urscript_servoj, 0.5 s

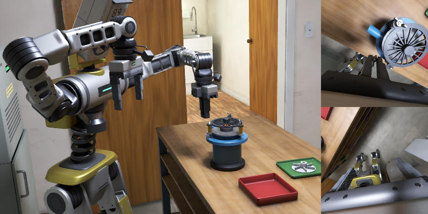R joints 144 48 -104 119 -47 97 -111, 295 -170 1224, 0 0 -100, 0 -100 0, 110. L joints 111 71 -103 123 -81 92 107, 355 287 1057, 0 0 -100, 83 -56 0, 13. Torso joints 461. Base. Camera 894 -1154 1497, -44 86 -25, 90 44 -6
servoj([2.5049, 0.8411, -1.8149, 2.0766, -0.8135, 1.6935, -1.9354]) # right
rq_move(0) # right
servoj([1.9422, 1.2461, -1.8042, 2.1434, -1.4086, 1.6053, 1.8620]) # left
rq_move(226) # left
set_torso([0.461])
set_base([0.000, 0.000, 0.0000])

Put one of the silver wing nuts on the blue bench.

servoj([1.7484, 1.6674, -1.9242, 2.2461, -1.6956, 1.4439, 1.5736]) # left
rq_move(255) # left
